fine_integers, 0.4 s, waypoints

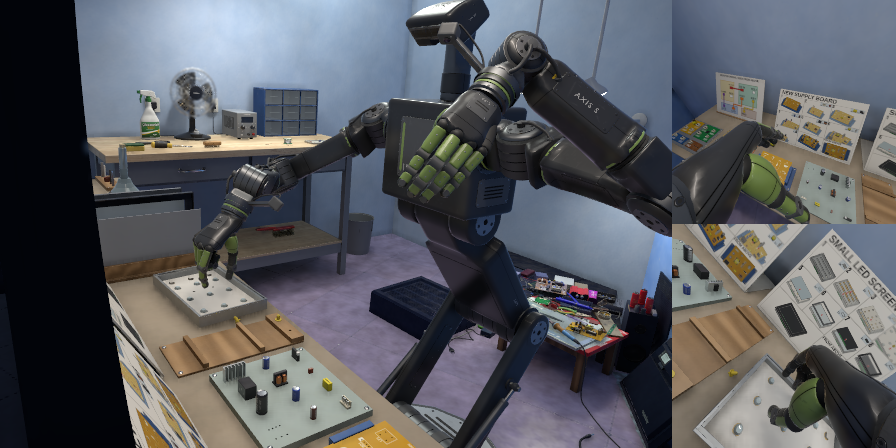R 539 -136 78, 1 0 -100, 96 28 1, 29, tips 15 17 124, 15 79 125, 6 44 74, -10 40 66, -21 39 60. L 438 329 387, 35 -42 -84, -76 -65 1, 96, tips 15 12 123, 21 -106 124, 4 -106 125, -13 -107 122, -28 -104 102. Base. Camera 919 828 513, -55 -78 -29, -82 56 5
53899,-13609,7815,18851,25043,16,2917,1471,1733,12439,1493,7911,12537,616,4388,7448,-970,3992,6606,-2091,3914,5975,43803,32915,38747,25432,-11609,7571,9600,1504,1197,12309,2110,-10565,12424,397,-10619,12530,-1255,-10690,12154,-2814,-10437,10222,0,0,0

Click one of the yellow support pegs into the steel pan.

52732,-6945,5915,17999,25667,-43,975,1471,2853,12441,1494,6443,12542,618,4397,7448,-977,3989,6611,-2143,3916,5902,43797,32952,38744,25427,-11614,7579,9600,1501,1195,12310,2112,-10562,12425,397,-10616,12531,-1257,-10692,12153,-2815,-10435,10223,2,1,1
